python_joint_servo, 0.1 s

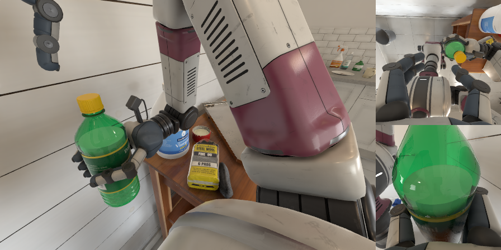R joints 155 2 -21 135 -104 97 103, 382 -112 248, 6 99 -9, 100 -6 -1, 32, tips 0 -26 143, 23 23 145, 0 24 145, -23 25 145. L joints 158 -4 73 65 -26 -101 152, 384 -83 436, 0 0 -100, -5 -100 0, 55, tips 0 37 145, 23 -36 146, 0 -36 146, -23 -103 129. Torso joints 202. Camera 133 -70 465, 52 -66 -54, -79 -61 0
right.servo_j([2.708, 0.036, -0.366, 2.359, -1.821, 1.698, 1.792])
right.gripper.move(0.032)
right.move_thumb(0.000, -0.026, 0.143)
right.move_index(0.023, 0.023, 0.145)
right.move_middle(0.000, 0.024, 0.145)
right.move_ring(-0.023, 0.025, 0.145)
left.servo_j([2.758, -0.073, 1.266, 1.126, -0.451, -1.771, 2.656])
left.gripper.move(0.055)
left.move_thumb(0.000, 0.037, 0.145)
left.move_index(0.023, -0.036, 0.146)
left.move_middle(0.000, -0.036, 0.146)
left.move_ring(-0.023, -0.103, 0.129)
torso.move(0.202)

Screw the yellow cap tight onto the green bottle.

right.servo_j([2.705, -0.013, -0.284, 2.343, -1.769, 1.683, 1.812])
right.gripper.move(0.018)
right.move_thumb(0.000, -0.007, 0.137)
right.move_index(0.023, 0.016, 0.143)
right.move_middle(0.000, 0.011, 0.143)
right.move_ring(-0.023, 0.009, 0.140)
left.servo_j([2.741, -0.120, 1.275, 1.098, -0.453, -1.754, 2.613])
